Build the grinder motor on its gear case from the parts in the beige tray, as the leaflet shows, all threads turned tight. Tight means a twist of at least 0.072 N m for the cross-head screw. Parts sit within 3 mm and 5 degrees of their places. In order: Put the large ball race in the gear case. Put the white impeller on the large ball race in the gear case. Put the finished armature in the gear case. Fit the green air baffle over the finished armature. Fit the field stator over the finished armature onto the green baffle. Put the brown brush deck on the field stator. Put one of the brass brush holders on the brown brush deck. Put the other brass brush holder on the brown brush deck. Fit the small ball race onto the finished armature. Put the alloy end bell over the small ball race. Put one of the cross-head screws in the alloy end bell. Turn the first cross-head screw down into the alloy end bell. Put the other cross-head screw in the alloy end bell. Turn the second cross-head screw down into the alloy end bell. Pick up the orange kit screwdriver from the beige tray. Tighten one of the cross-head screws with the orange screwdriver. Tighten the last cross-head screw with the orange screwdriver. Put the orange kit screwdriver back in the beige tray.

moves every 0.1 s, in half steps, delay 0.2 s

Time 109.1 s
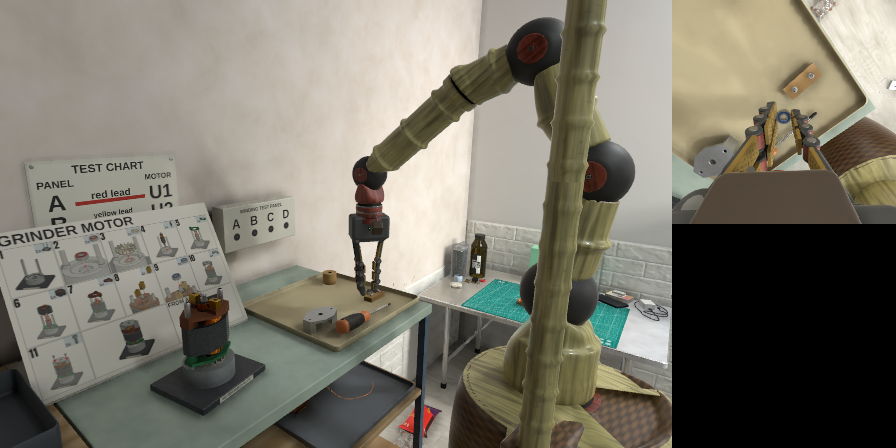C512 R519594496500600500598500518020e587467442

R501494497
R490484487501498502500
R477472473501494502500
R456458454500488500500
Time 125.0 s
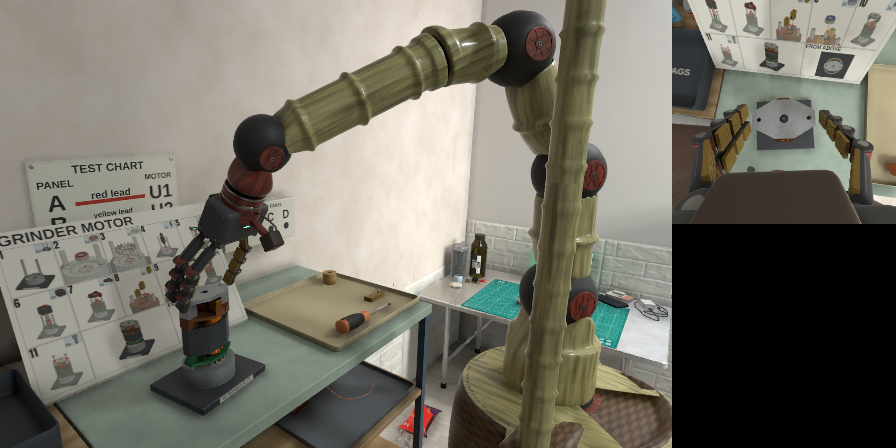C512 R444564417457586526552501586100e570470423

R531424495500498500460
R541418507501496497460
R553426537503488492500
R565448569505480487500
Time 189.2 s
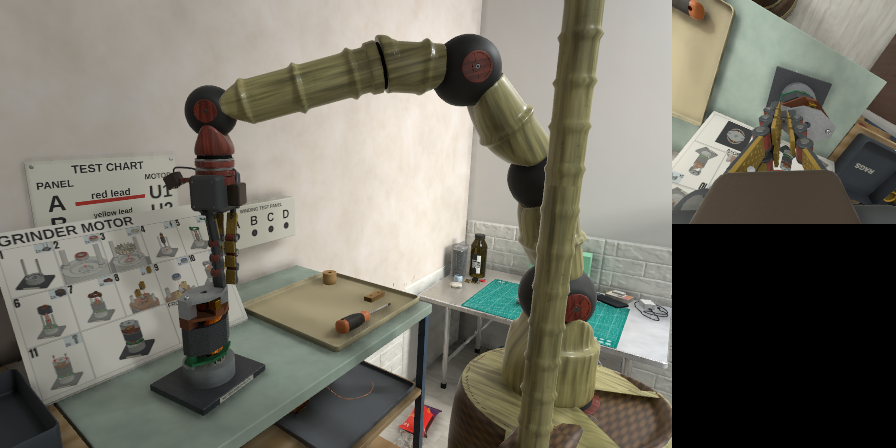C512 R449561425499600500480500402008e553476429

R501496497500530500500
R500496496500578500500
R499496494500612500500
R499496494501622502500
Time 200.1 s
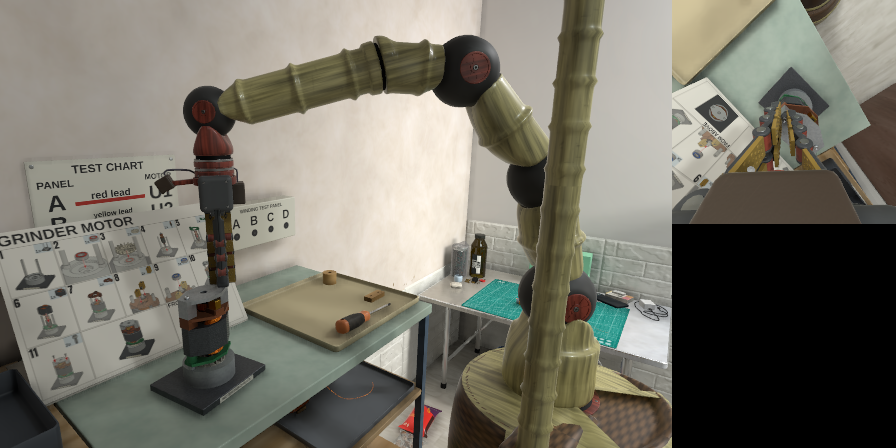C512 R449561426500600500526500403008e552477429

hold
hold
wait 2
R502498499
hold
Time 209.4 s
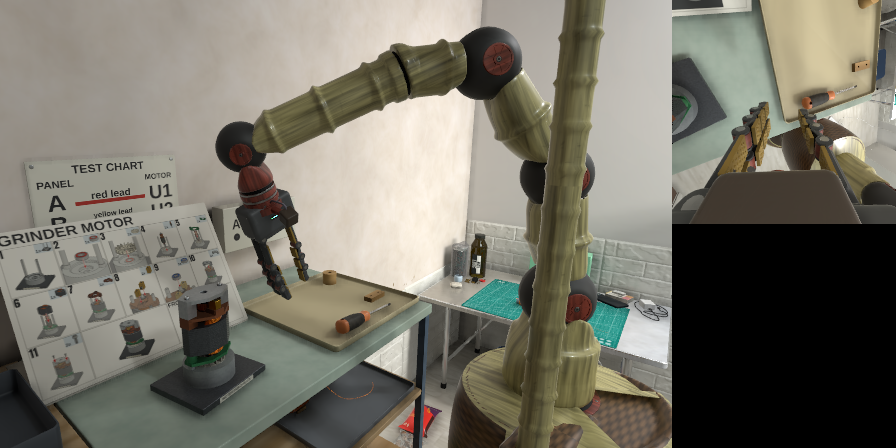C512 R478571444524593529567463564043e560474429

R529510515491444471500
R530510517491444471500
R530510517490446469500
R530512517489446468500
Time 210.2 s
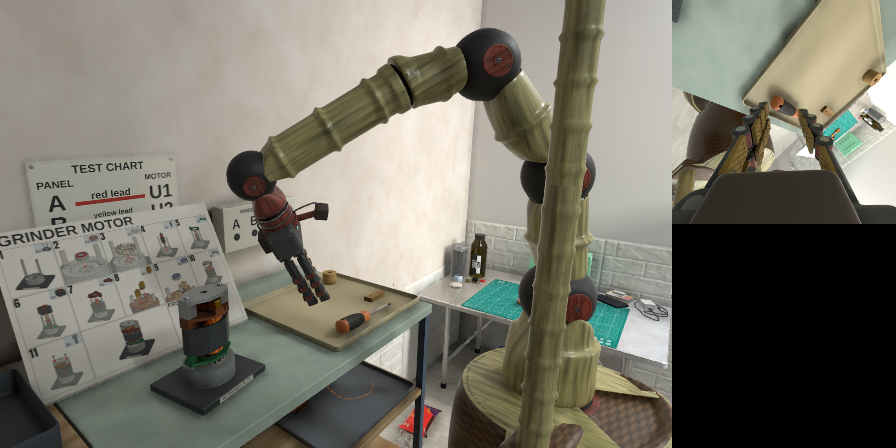C512 R489577451534585541482463591043e560474428

R539518522486450465500
R539518522487454467500
R536522521487460468500
R528524518490472478500
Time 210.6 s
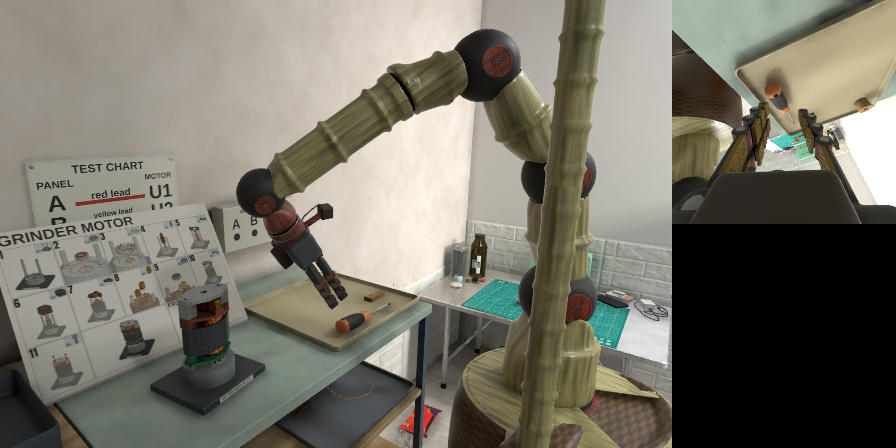C512 R495581455539580545447480582043e560475428

R522524514495484489500
R519528513498494496500
R517532512
R511520508
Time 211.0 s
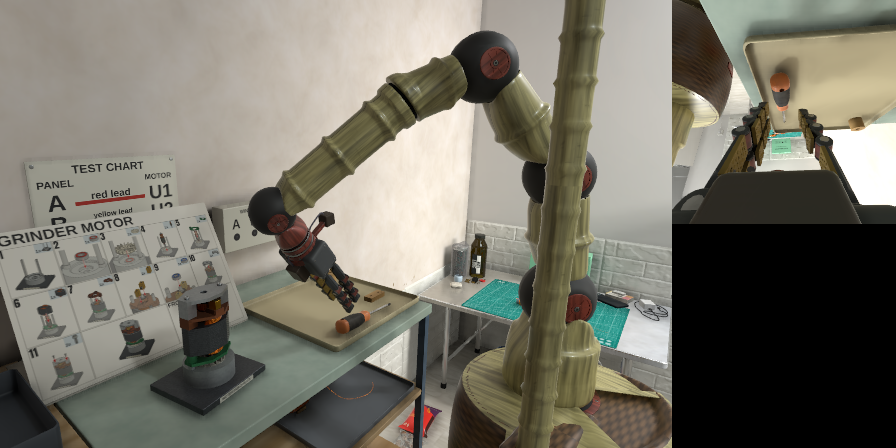C512 R502587459542576549425499566043e559475429

hold
hold
hold
hold
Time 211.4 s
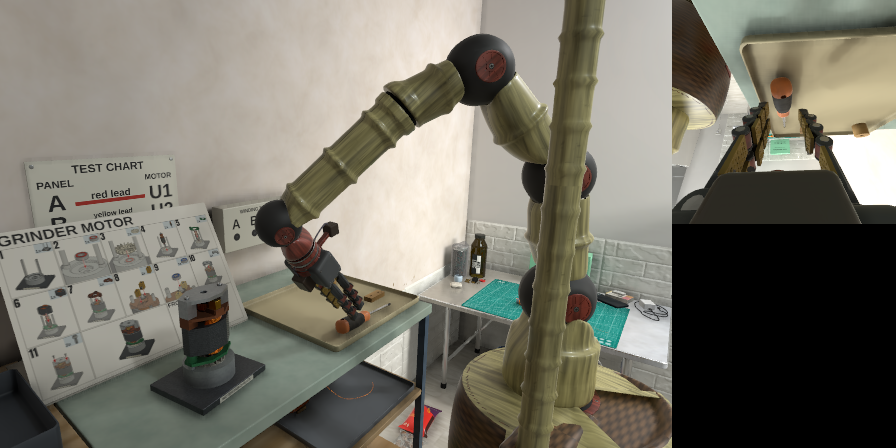C512 R503591461542576549424499566043e558476429

hold
hold
R508512503
R511526506
R512534507
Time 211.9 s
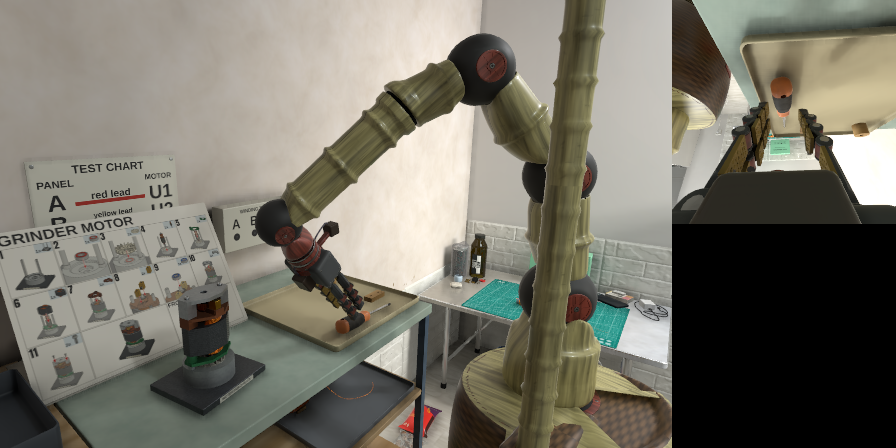C512 R503591461542576549425499566043e558476429

R511530508
R511526508
R510520507
hold
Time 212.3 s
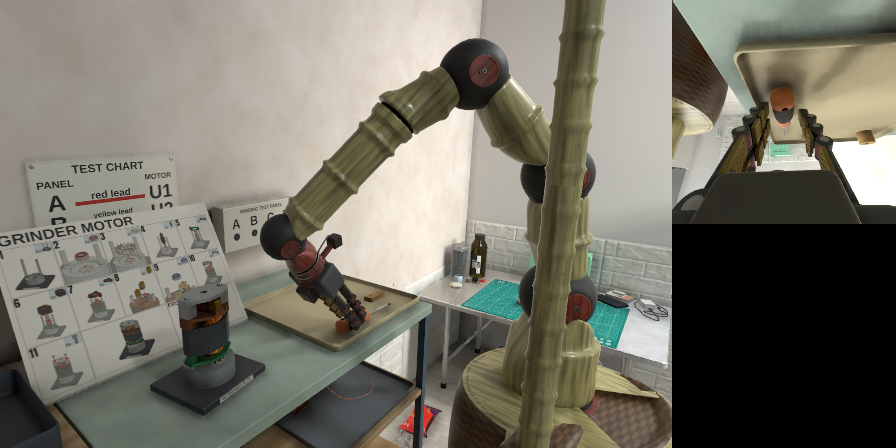C512 R505599463542576549425499566043e556478430

hold
R502500499
R502500499498500501478
hold
hold
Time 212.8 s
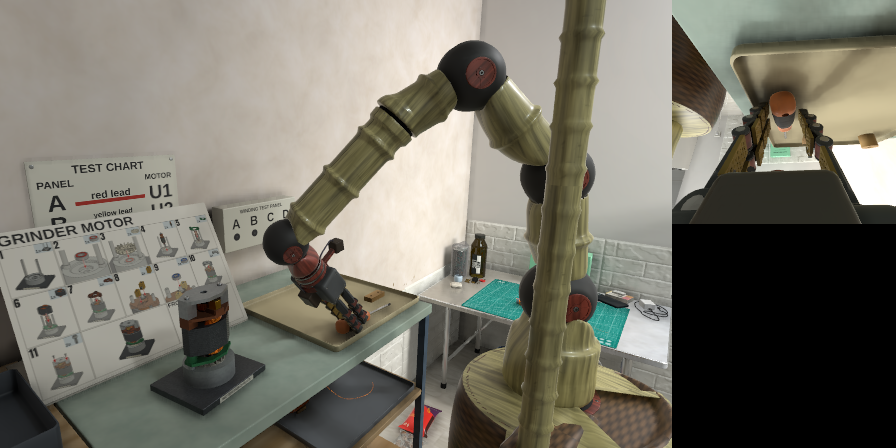C512 R506601463542576549425499566043e555479430

hold
hold
hold
hold
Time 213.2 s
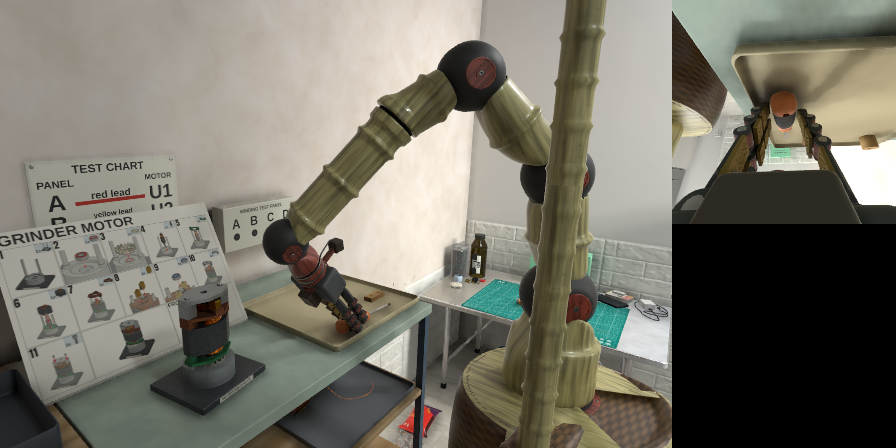C512 R506601463542577548425500566037e555479430

hold
R503490501
R503472501
R503456501
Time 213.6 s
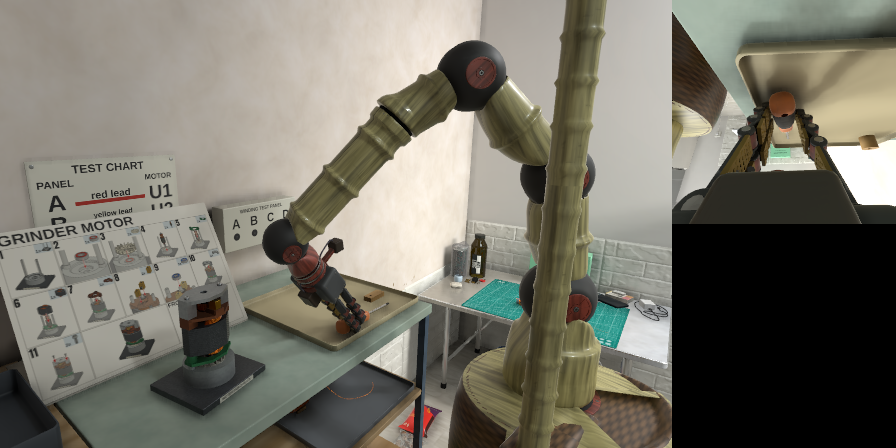C512 R506601463542577548425500566033e555479430

R504454498
R504464498502500499500
R502480499
hold
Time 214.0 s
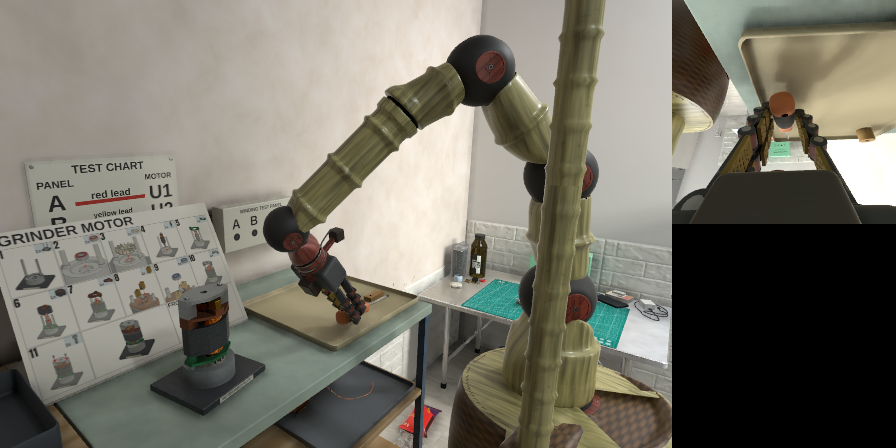C512 R506594463541577548425499566033e559476430

hold
hold
R490480493495498503500
R475458485486498504500
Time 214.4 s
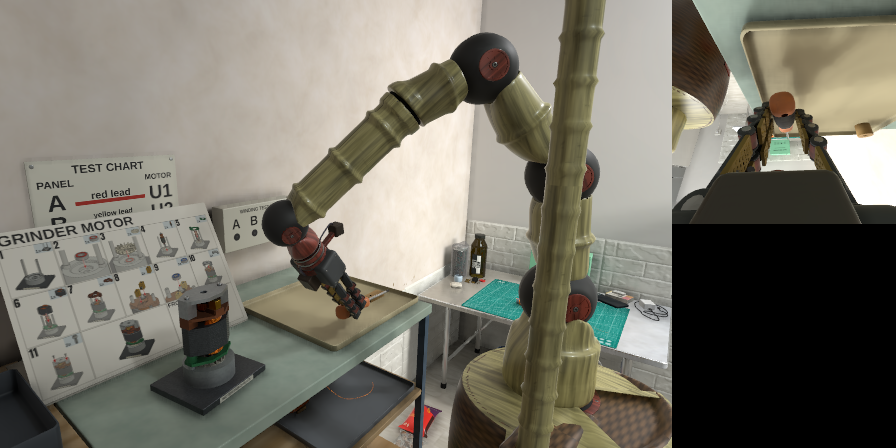C512 R506592463542577549424499566033e560476430

R456432472475496507500
R442414465465494510500
R433402461453492513500
R431400457446490516500
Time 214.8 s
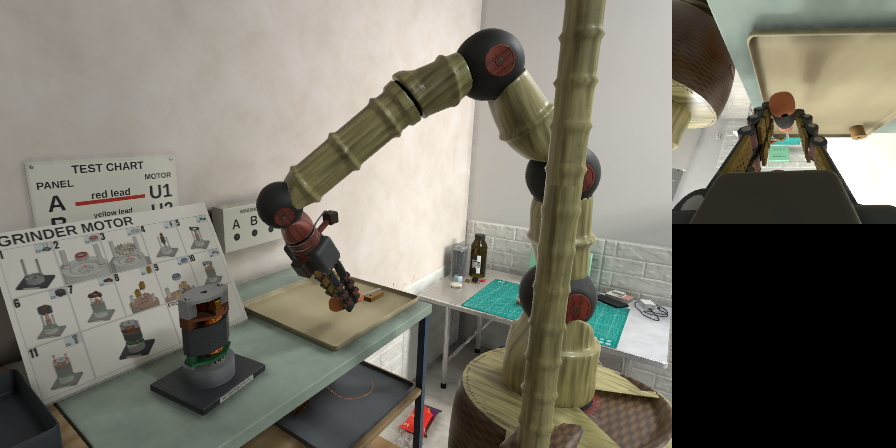C512 R501585460539582542423503564033e563474431

R431400457441488521500
R432400459440486523500
R432402459439486526500
R432402459440486528500
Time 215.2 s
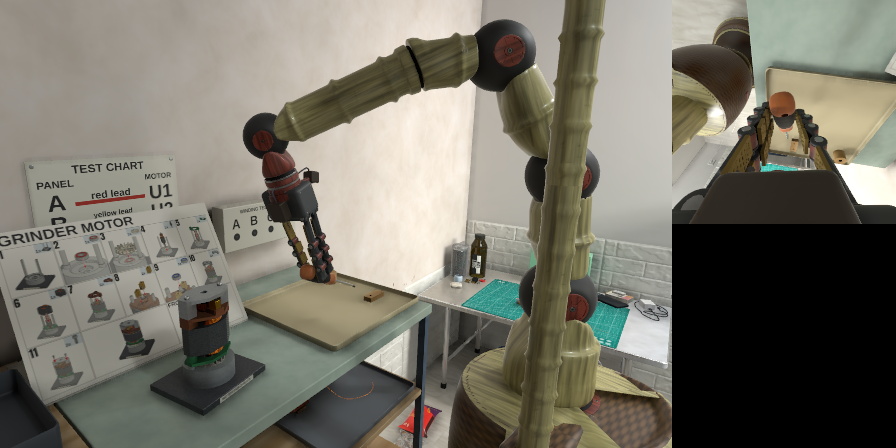C512 R486565451526596512417516554033e568470434

R432402459441486530500
R434400458442486532500
R431396457443488533500
R431394457447490534500
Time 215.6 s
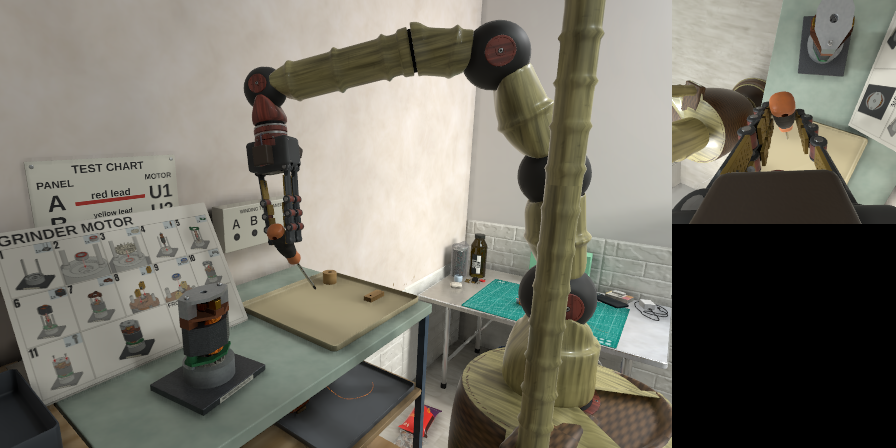C512 R472545443508596472409519537033e567469439

R435400460454492530500
R440410462461492525500
R451440470472496520500
R466474479480498514500
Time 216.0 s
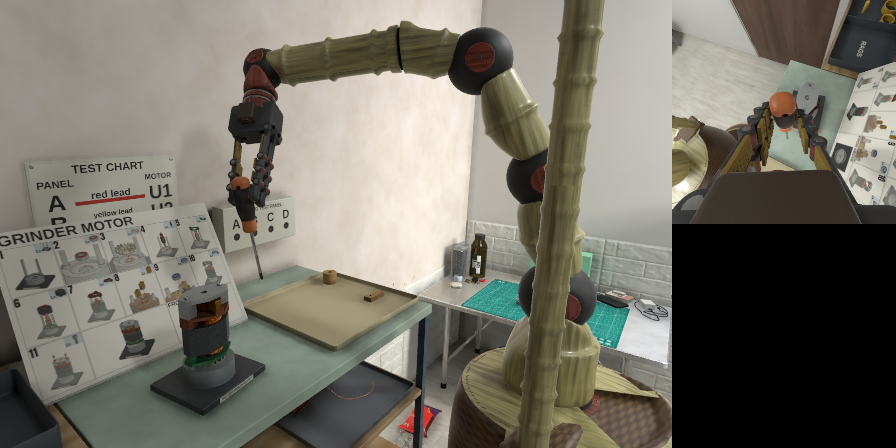C512 R457524434492580440403509524033e562471443

R483508488
R495526494
R501522497
hold
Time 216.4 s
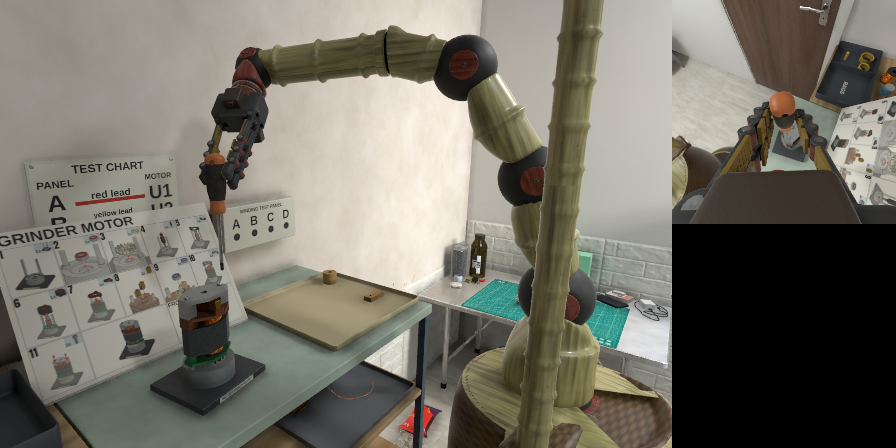C512 R449517430487569429402502520033e557473446

hold
hold
hold
hold
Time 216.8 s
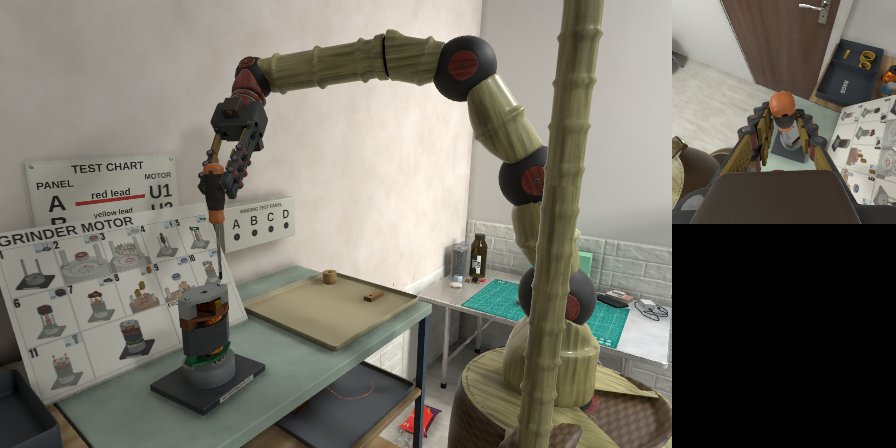C512 R449520429487569429402502521033e557474446

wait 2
R504498498499504503500
R503502496499506503500
R505502496501508502500
R504502498
R504502498
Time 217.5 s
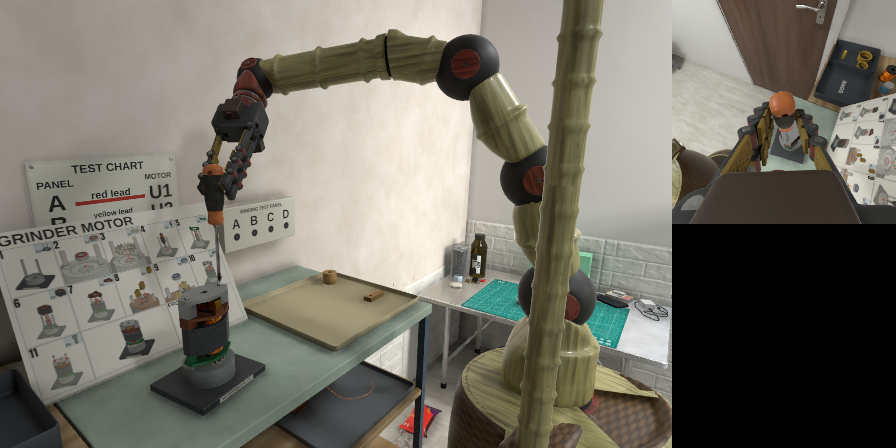C512 R448521429484568429403501523033e559473445

R503504501
R503502501
R504500500
hold
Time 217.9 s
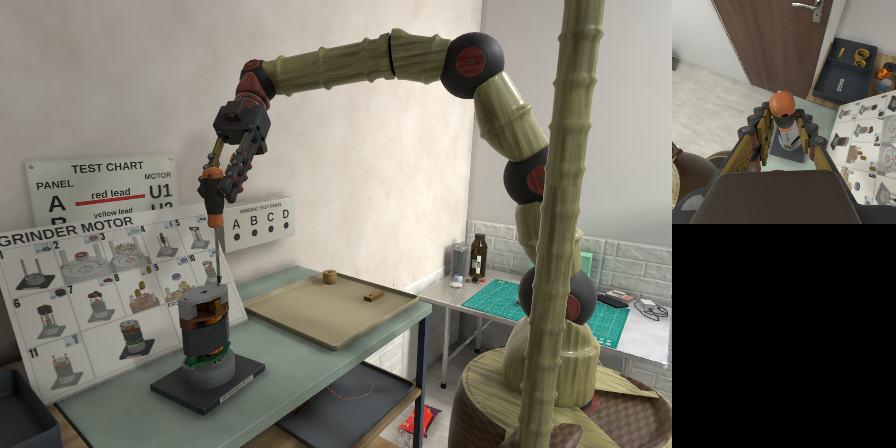C512 R449522429483569430403501525033e560473445

R504498498
hold
hold
R504500500500510500500
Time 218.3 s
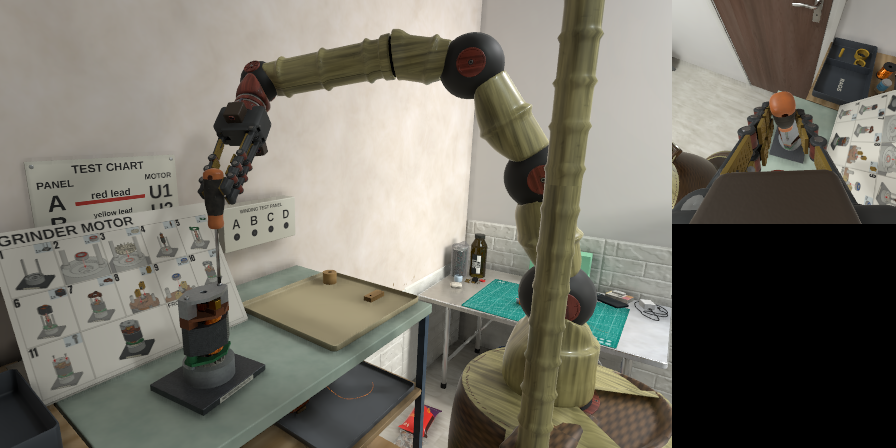C512 R449523429482569430403501525033e560472445

R506504499500524500500
R510508498500536500500
R509508496500540500500
R509508496501540497500
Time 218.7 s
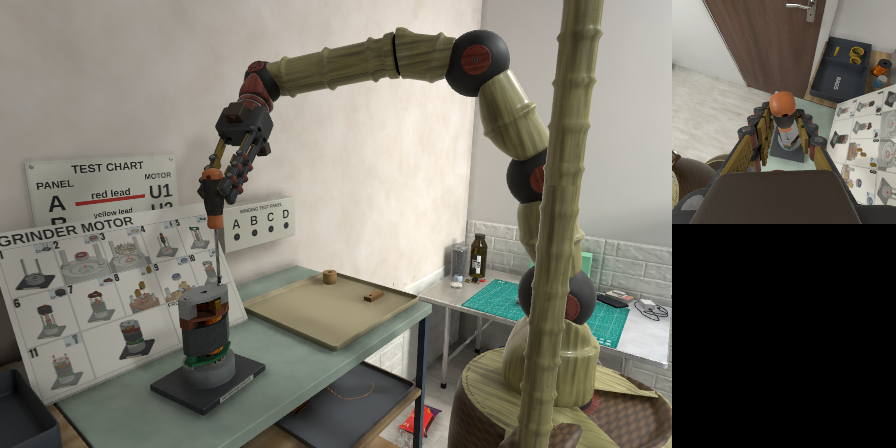C512 R449523429477568431405501532033e564471443

R507508497500540496500
R507508497499540494500
R507508497499540494500
R508510494500540496500
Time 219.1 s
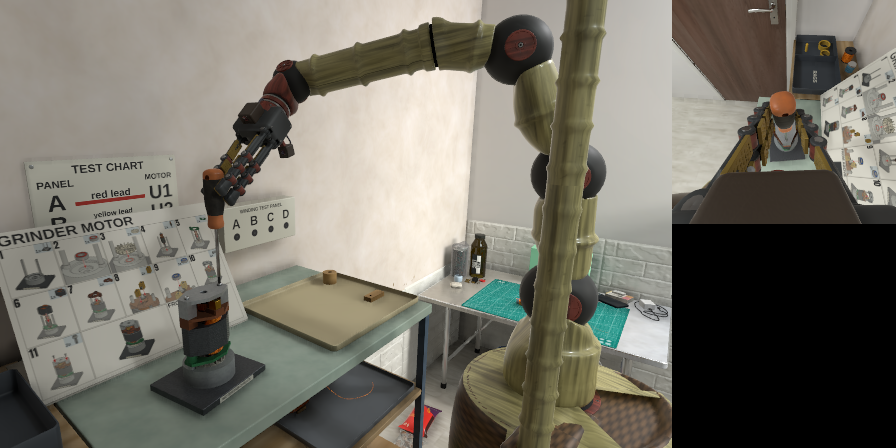C512 R450523428457567440419499558033e578467438

R508508494498540496500
R508508494497540495500
R506510493497540495500
R506510493497540495500
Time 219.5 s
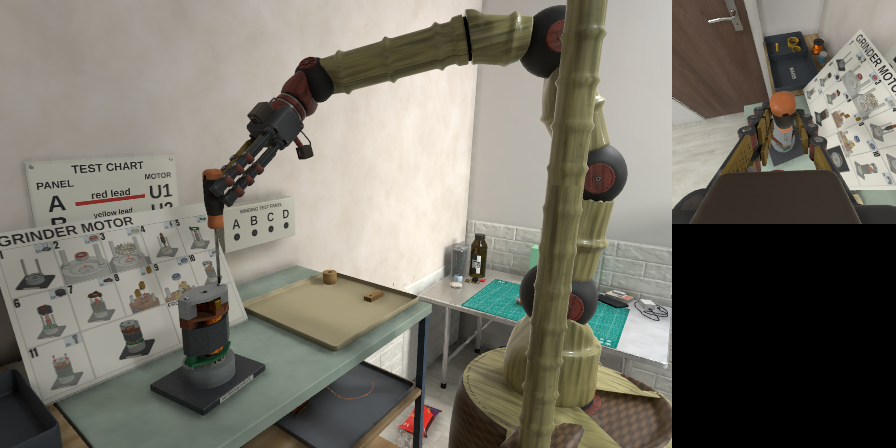C512 R450523427441567455439500579033e591465433

R507510492498540496500
R506510493496540497500
R505510491496540495500
R505508491496540495500
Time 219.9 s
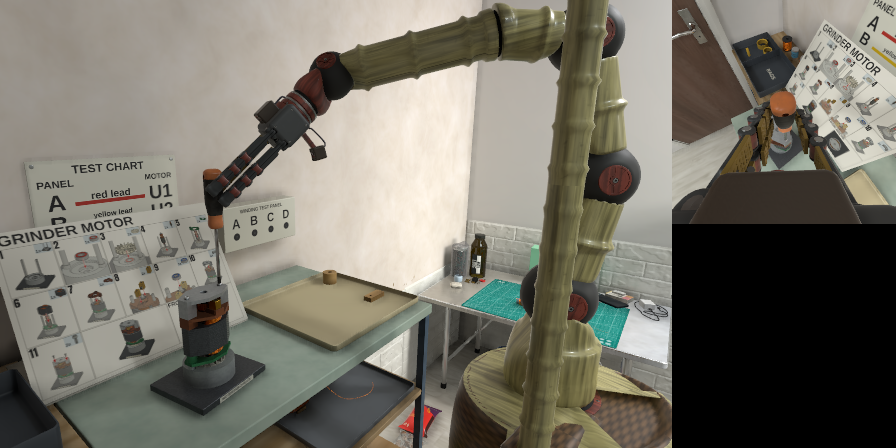C512 R451523427432568471461500592032e600464431

R504508489494540496500
R504510489495538498500
R504508489495538498500
R504508489493540499500
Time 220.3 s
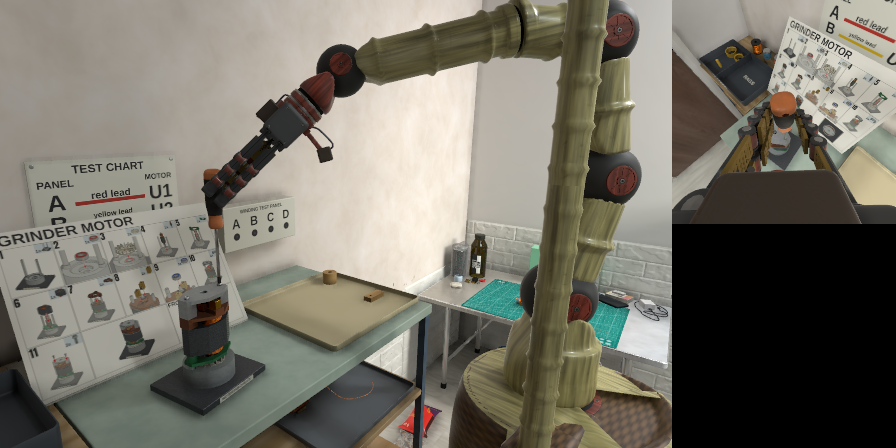C512 R451523426427568495493500600032e605464431

R502508490493540499500
R500508491493540499500
R500508491494540501500
R500506491494540501500
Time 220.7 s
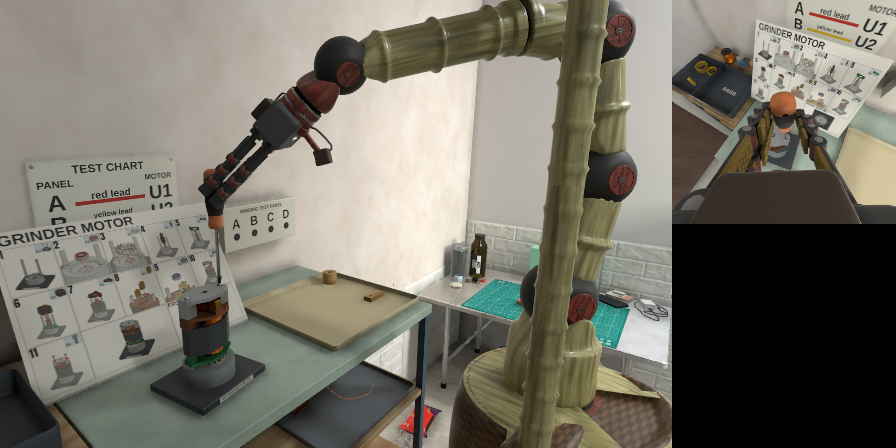C512 R451523425428568515521501598032e602464431

R498506492494540501500
R497506493494540501500
R497504495495540503500
R497504495495540504500
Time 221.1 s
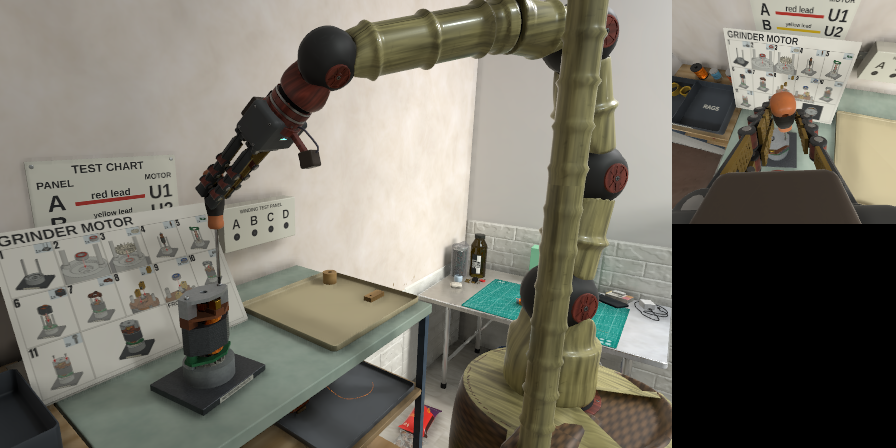C512 R451523423436568535548501588032e594464428

R497504495495540504500
R497502495494540505500
R497502495494542505500
R496502497495542504500
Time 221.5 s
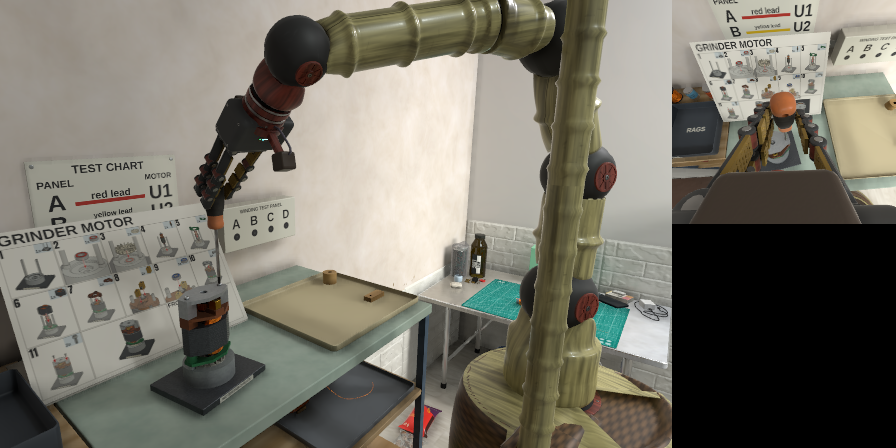C512 R450523422448568551571501570032e583466423

R496502497495542504500
R496502497496540506500
R496500497496542506500
R496500497496544506500
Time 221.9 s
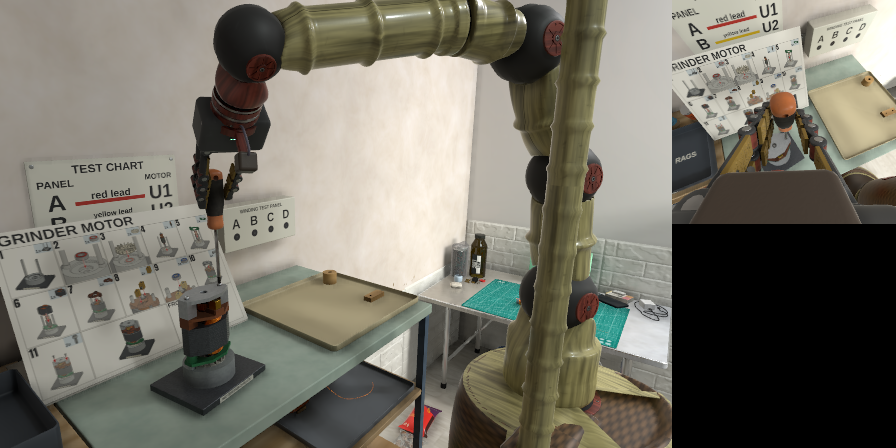C512 R449523422465569563588501547033e569469417

R496500497497544504500
R497500499498534505500
hold
hold
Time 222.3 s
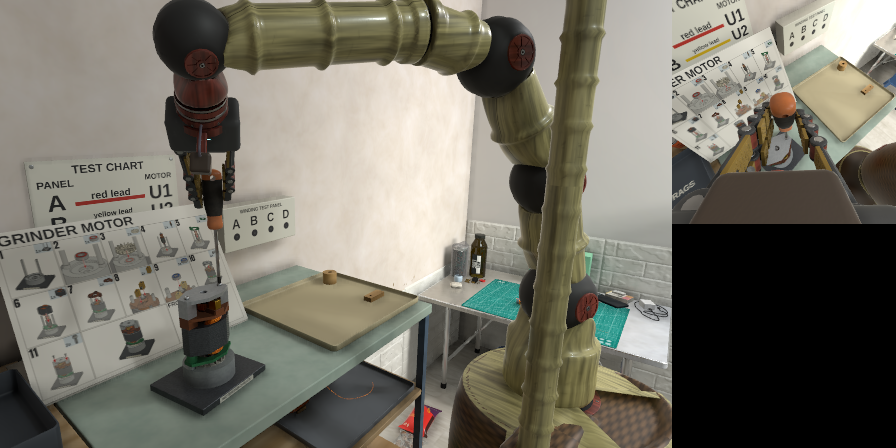C512 R448523421485569570598501520033e555475412

hold
hold
R500502500
hold
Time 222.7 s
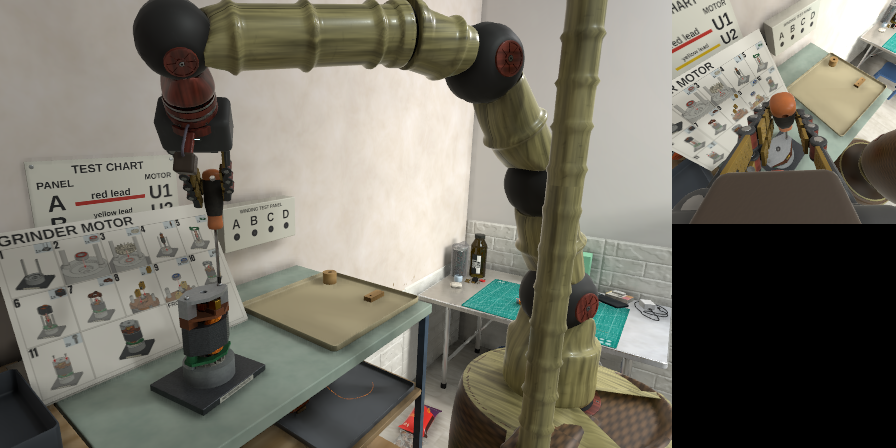C512 R448523421489570571599502513033e553476411

hold
R504496500499492503500
R504496500499486503500
R504488500500488504500
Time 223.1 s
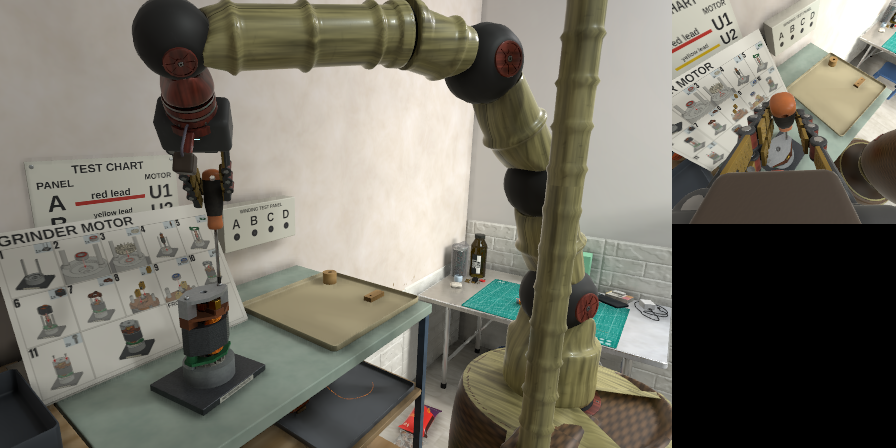C512 R448523421489570571599502513033e553477411

R502482499
R502480499
R504484498
hold
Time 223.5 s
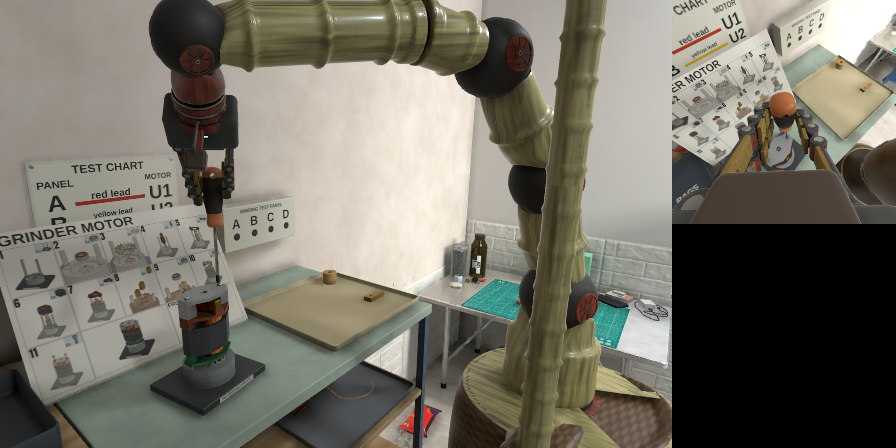C512 R448522421483569570598504520033e557474412

hold
hold
R502494499499488498500
R500492500498476496500
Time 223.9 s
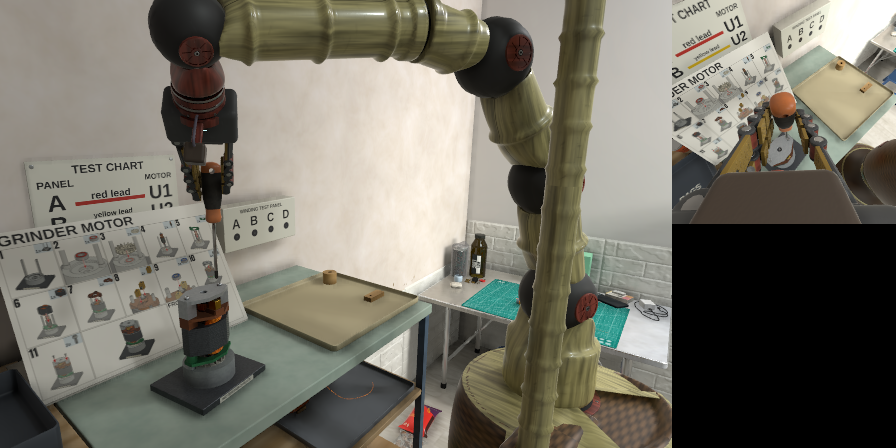C512 R448520421483569570598504520033e557474412

R503490496497460499500
R504490494498448501500
R507490490500436500500
R505490491500428500500
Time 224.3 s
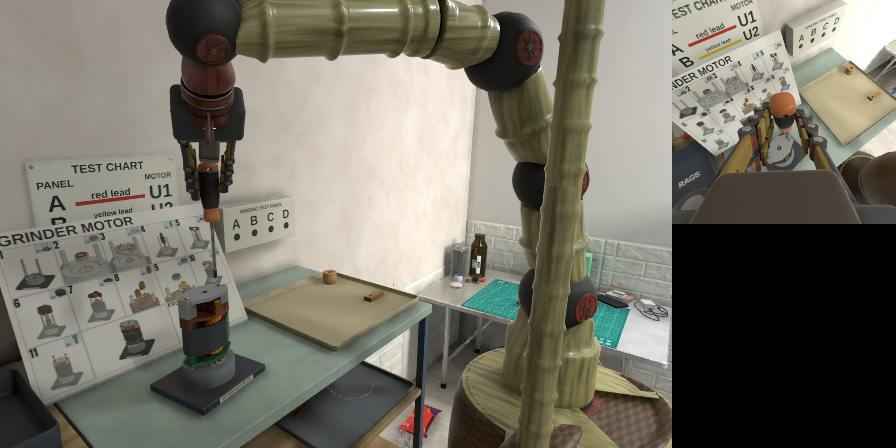C512 R447520421473570566594502535033e563471415

R503492492499420498500
R501492493499416498500
R501494493497422499500
R499496494498432501500
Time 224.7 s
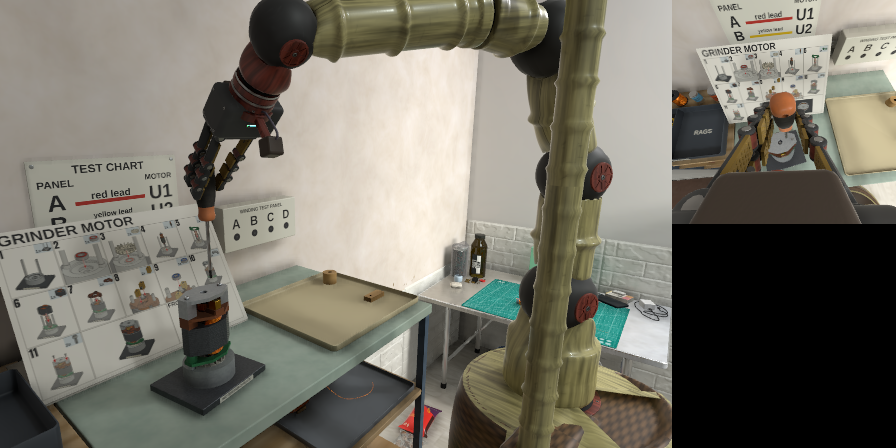C512 R448519419445570546565502576033e584466424

R497496495500436500500
R498496496500442500500
R497492499500446500500
R497494499500450500500
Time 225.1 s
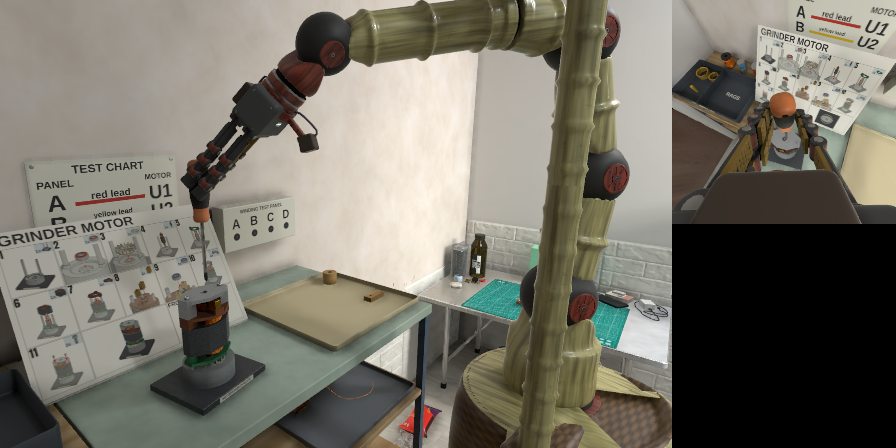C512 R447519418430570512519502598033e597464430

R497496499500450500500
R496498497500446500500
R494496496499442503500
R492496497499442503500
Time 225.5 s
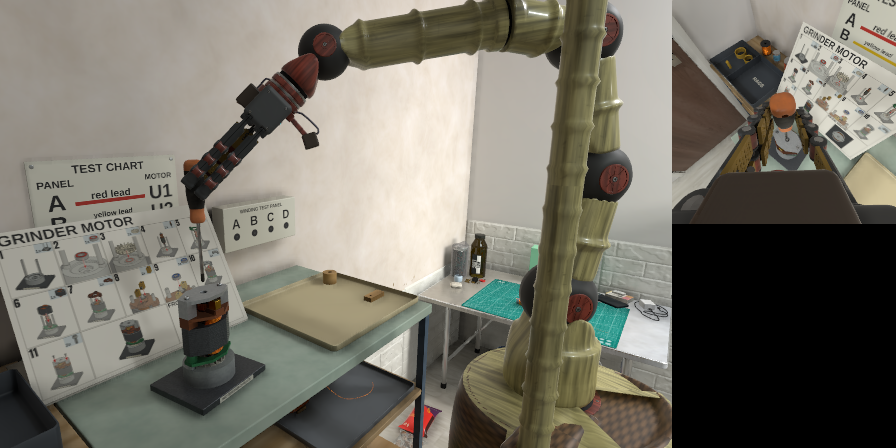C512 R446518417430570486482501598033e598464430

R491498495498434501500
R489498492500422500500
R485500492500416500500
R485500492498420501500
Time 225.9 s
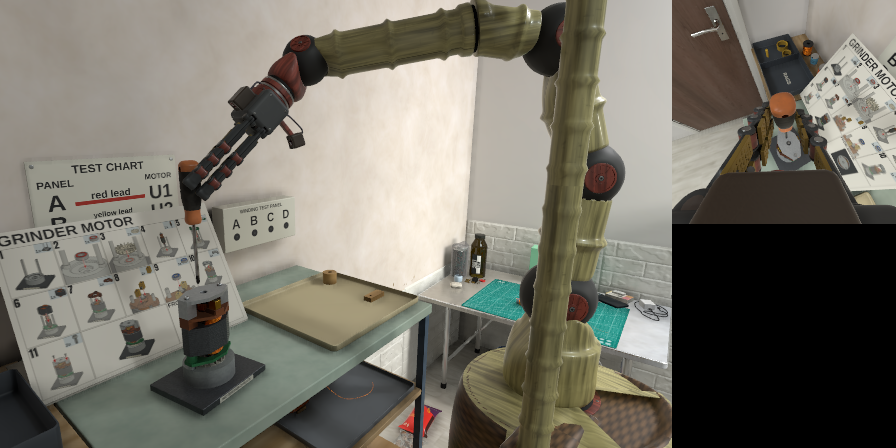C512 R445518417439570462448501585033e587465432

R487502491498430501500
R491502491498438501500
R495500489498448501500
R498500490498460501500
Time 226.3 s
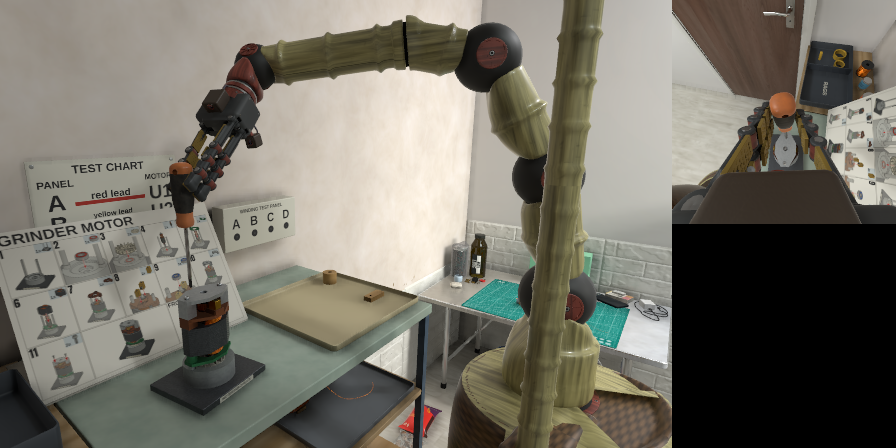C512 R440519415473570434408500538033e562471439

R499498494500476500500
hold
hold
hold
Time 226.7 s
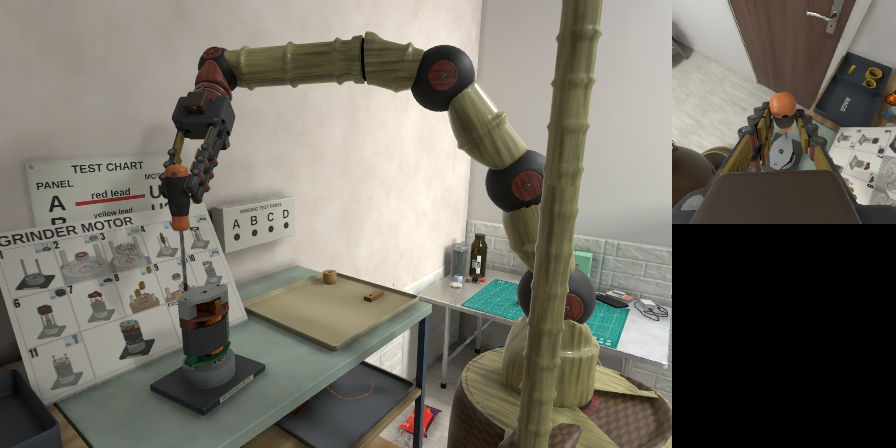C512 R439520413492570429401500511033e546478442

hold
hold
hold
R504496500
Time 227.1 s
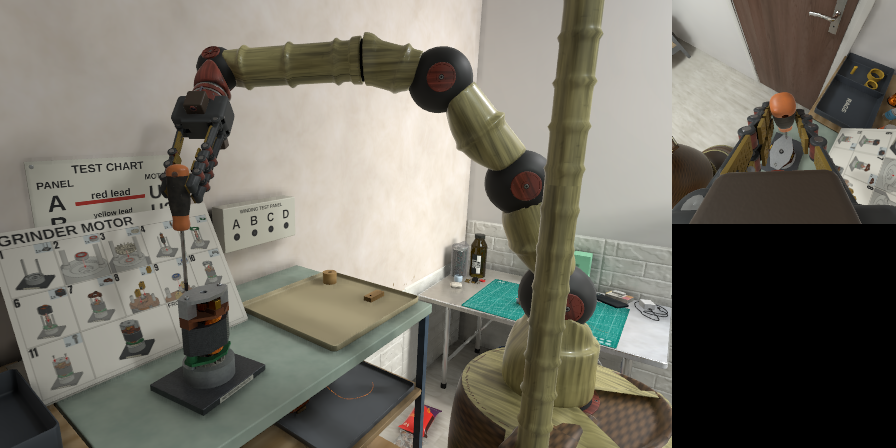C512 R439519413493570429400500509033e546479442

hold
hold
hold
R504498498
R504500498
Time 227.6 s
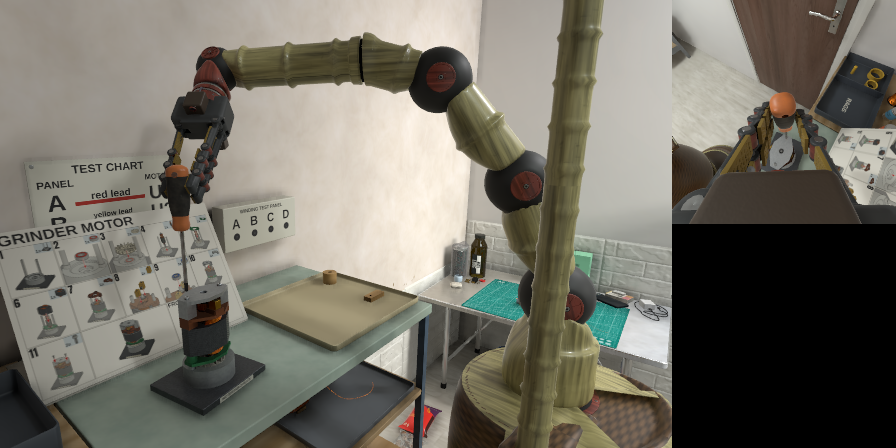C512 R439520413493570429400500509033e546479442

R504502498
R504502500498502501500
R504502500
R504502500
